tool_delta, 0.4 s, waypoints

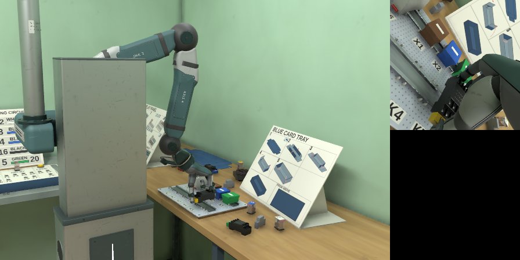R 41 505 1363, 15 98 -16, 85 -4 52, 54, tips 15 -1 124, 16 91 125, 6 45 63. Base. Camera 556, 0 19 98, 100 -2 0

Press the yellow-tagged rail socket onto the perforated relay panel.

R519501487499500494485t501525500i501476499m500500500 B500500500
